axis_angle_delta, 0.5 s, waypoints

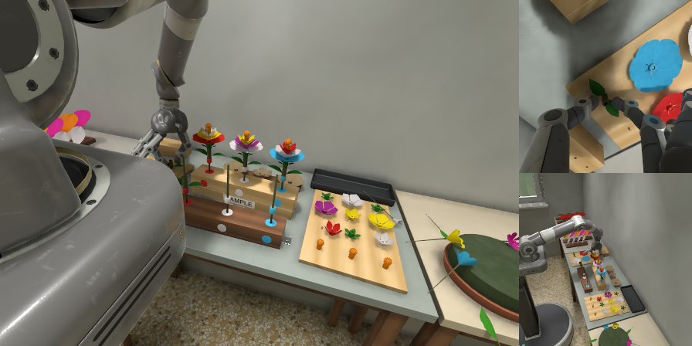R 653 269 50, -6 4 -100, -81 58 7, 22, tips 0 -24 176, 30 125 157, 0 21 178, -30 121 161. Base. Camera -23 -204 451, 85 19 -49, 27 -96 8

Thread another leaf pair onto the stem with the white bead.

position: 0.0 0.0 0.0; rotation: 0.04 0.01 1.00 0.8; gripper: 0.7; thumb: 0.0 0.8 0.0; index: 0.0 -0.1 0.1; middle: 0.0 -0.8 0.0; ring: 0.0 0.4 -0.4
base: 0.0 0.0 -0.1
